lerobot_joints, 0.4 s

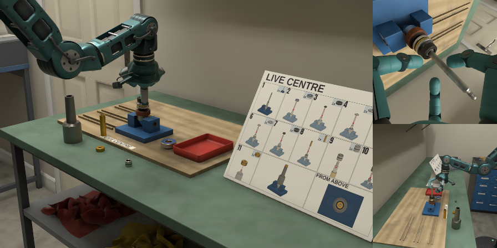R joints 9 29 79 7 -103 -52, 619 20 164, 52 53 -67, 47 48 74, 40, tips 0 -28 137, 24 14 137, -25 14 137. Torso joints 829. Camera -484 -966 552, 76 56 -32, 59 -80 -1
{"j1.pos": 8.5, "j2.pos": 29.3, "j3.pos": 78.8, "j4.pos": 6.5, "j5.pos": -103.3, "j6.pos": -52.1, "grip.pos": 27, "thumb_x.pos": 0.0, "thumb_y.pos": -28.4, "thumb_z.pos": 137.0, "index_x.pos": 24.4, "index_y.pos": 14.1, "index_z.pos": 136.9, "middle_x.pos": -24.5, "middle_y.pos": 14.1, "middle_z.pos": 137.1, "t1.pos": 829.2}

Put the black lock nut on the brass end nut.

{"j1.pos": -4.4, "j2.pos": 26.2, "j3.pos": 84.7, "j4.pos": 0.4, "j5.pos": -110.1, "j6.pos": 5.1, "grip.pos": 12, "thumb_x.pos": 0.0, "thumb_y.pos": -20.2, "thumb_z.pos": 136.3, "index_x.pos": 13.7, "index_y.pos": 7.8, "index_z.pos": 136.6, "middle_x.pos": -14.1, "middle_y.pos": 8.1, "middle_z.pos": 136.8, "t1.pos": 829.3}
